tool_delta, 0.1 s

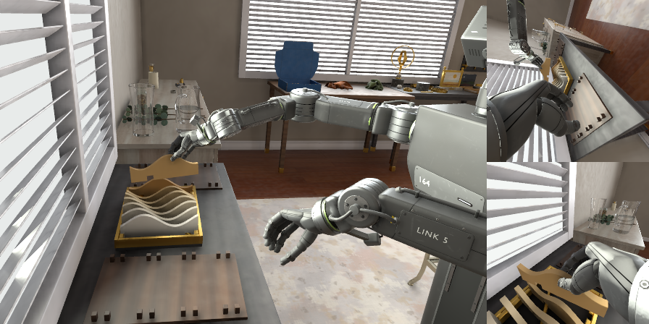R -187 392 1040, -61 76 -22, -42 -7 91, 7, tips 12 28 104, 18 48 105, 4 47 105, -11 46 102, -23 44 92. L 96 411 599, -54 83 -15, 30 2 -95, 26, tips 13 -20 105, 18 -59 105, 3 -59 105, -11 -59 102, -23 -60 92. Base. Camera 1331, 2 36 93, 100 -6 0

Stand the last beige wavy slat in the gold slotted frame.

R496525508489500511493t498516495i499492497m500494497r501498500l500500500 L500500500500500500501t500501500i500500500m500500500r500500500l500500500 B500500500
